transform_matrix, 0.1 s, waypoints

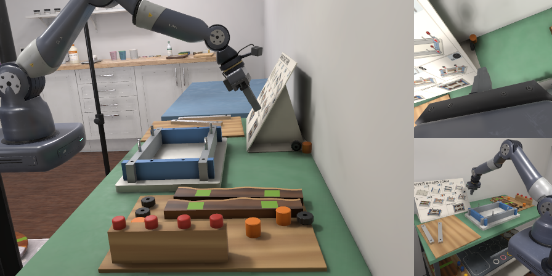R 750 27 149, 46 -4 -88, -6 -100 1, 0. Base. Camera 725 -1049 379, -11 95 -28, 99 10 -7
matrix: 0.884 -0.064 0.464 0.750 -0.050 -0.998 -0.042 0.027 0.465 0.014 -0.885 0.149; gripper: 0.000
base: 0.000 0.000 0.000

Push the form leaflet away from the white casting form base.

matrix: 0.875 -0.098 0.474 0.757 -0.085 -0.995 -0.049 0.022 0.476 0.003 -0.879 0.114
base: 0.000 0.001 0.000
